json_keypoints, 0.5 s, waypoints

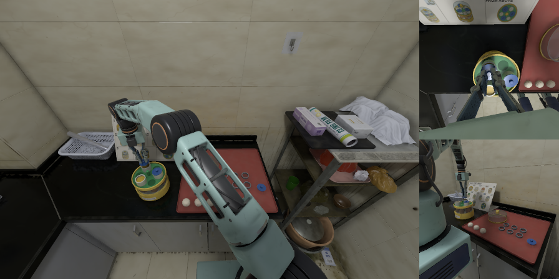R 523 454 193, 0 0 -100, 24 -97 0, 11. Base. Camera 4 133 764, 75 -2 -66, -2 -100 0
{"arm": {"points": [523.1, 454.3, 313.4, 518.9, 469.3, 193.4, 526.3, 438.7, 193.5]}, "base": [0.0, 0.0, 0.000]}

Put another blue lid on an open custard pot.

{"arm": {"points": [523.4, 454.5, 302.2, 520.7, 463.8, 182.2, 525.3, 444.3, 182.2]}, "base": [0.0, -0.1, 0.000]}
